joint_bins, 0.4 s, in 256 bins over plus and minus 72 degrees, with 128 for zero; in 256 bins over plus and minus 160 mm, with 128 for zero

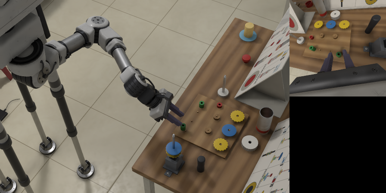R joints -97 75 93 130 141 74 -60, 690 251 75, 63 29 -72, 42 -91 0, 32. Torso joints 615. Camera 1260 -591 1528, -40 46 -79, 80 60 -5

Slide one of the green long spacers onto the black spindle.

130 125 133 122 133 124 129 74 128
